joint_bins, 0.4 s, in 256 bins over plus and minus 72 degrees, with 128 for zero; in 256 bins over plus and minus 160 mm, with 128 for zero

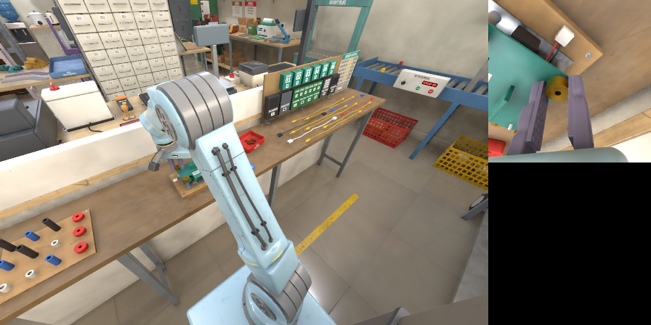R joints -13 26 -9 97 -14 66 20, 562 54 69, 1 -1 -100, 57 82 0, 21. Torso joints 367. Base. Camera 8 136 541, 60 -44 -67, -59 -81 0

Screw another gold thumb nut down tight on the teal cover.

126 128 125 127 130 128 141 1 128 128 128 128
